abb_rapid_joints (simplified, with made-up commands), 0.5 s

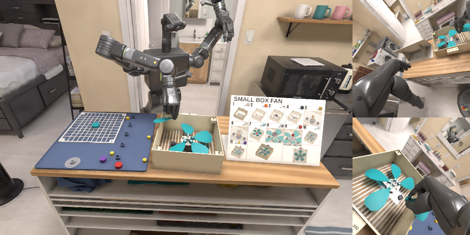R joints 134 33 -125 100 86 -63 77, 544 -163 162, -1 1 -100, 98 -18 -1, 1, tips 16 34 124, 17 56 126, 6 45 63, -10 43 56, -22 42 51. L joints 17 135 46 105 133 -92 42, 260 238 442, 0 0 -100, -100 0 0, 96, tips 15 12 123, 21 -106 124, 4 -106 125, -13 -107 122, -28 -104 102. Torso joints 274. Base. Camera 1227 -460 640, -76 35 -55, 39 92 3
T_ROB_R: MoveAbsJ [134.1,32.8,-124.8,100.3,85.8,-63.3,76.7], v10, fine, tool0;
T_ROB_R: g_MoveTo 1.3;
T_ROB_R: Set_thumb [16.2,34.0,124.1];
T_ROB_R: Set_index [17.4,56.0,125.5];
T_ROB_R: Set_middle [6.4,44.6,63.2];
T_ROB_R: Set_ring [-10.3,42.7,56.1];
T_ROB_R: Set_little [-21.9,42.1,50.8];
T_ROB_L: MoveAbsJ [16.9,135.0,46.3,104.6,132.6,-91.5,42.2], v10, fine, tool0;
T_ROB_L: g_MoveTo 96.0;
T_ROB_L: Set_thumb [15.0,12.0,123.1];
T_ROB_L: Set_index [21.1,-105.7,124.2];
T_ROB_L: Set_middle [4.0,-106.2,125.3];
T_ROB_L: Set_ring [-12.6,-106.9,121.5];
T_ROB_L: Set_little [-28.1,-104.4,102.2];
Set_torso [273.6];
Set_base [0.0,0.0,0.0];

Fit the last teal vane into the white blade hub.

T_ROB_R: MoveAbsJ [126.1,14.7,-125.0,78.4,89.6,-78.3,98.9], v200, fine, tool0;
T_ROB_R: g_MoveTo 0.0;
T_ROB_R: Set_thumb [19.0,50.3,118.9];
T_ROB_R: Set_index [19.0,39.8,118.7];
T_ROB_R: Set_middle [6.4,44.7,63.1];
T_ROB_R: Set_ring [-10.6,42.2,56.0];
T_ROB_R: Set_little [-21.2,41.2,51.3];
T_ROB_L: MoveAbsJ [16.8,134.9,46.3,104.8,132.6,-91.4,42.3], v10, fine, tool0;
Set_base [-0.1,0.0,0.0];
